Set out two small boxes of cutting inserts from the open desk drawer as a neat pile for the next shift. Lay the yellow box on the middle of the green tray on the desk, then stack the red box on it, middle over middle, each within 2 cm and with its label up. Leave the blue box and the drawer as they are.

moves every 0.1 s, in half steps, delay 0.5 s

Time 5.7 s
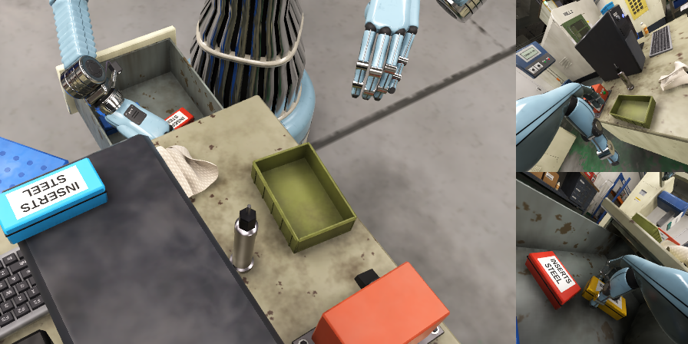C556 R466767438501600497592498461037t521565630i529619629m508619628r488619623l472630606e414707520 L560675424500600500521500598108t516477626i525345627m506345627r489344622l472344603e618681485

R538400507498520500500 L500500500
R545402496498520500500
R549408486500520500500
R556414474500520498500
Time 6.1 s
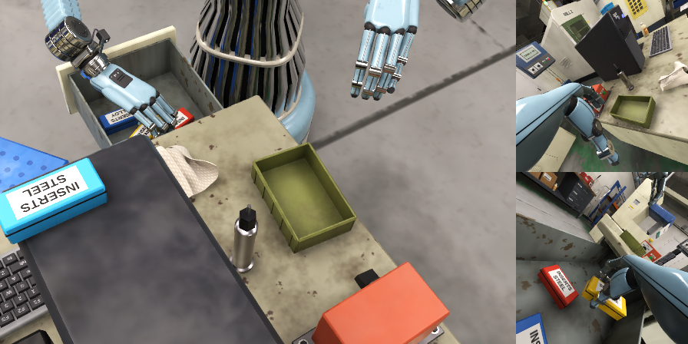C556 R462750446502599488590493458037t521565630i529619629m508619628r488619623l472630606e404701533 L560675424500600500521500598108t516477626i525345627m506345627r489344622l472344603e618681485

R563420465500518498500
R568428457500518498500
R572436450500518500500
R577452444502516498500
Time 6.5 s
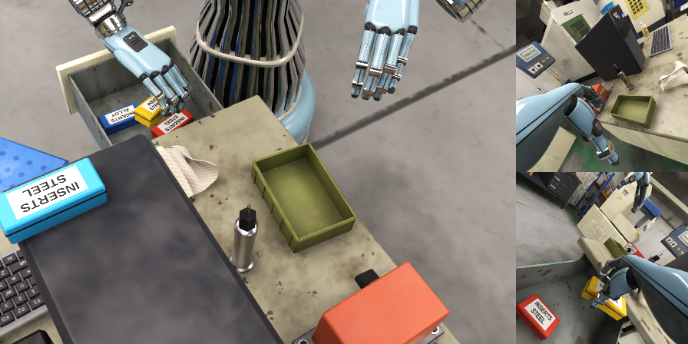C556 R470729447499599486583493444037t521565630i529619629m508619628r488619623l472630606e397692535 L560675424500600500521500598108t516477626i525345627m506345627r489344622l472344603e618681485

R579466438502516498500
R581480436504516498500
R582486434504516498500
R582492432502516496500
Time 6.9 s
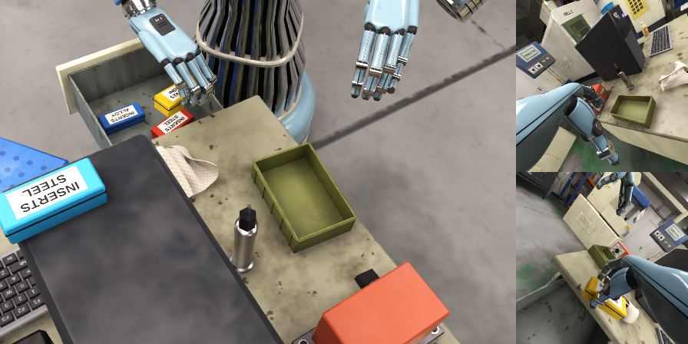C556 R484712438497599487574493433037t521565630i529619629m508619628r488619623l472630606e402691519 L560675424500600500521500598108t516477626i525345627m506345627r489344622l472344603e618681485

R582494432502516496500
R582496432504516498500
R582496432502516498500
R582498432502516496500
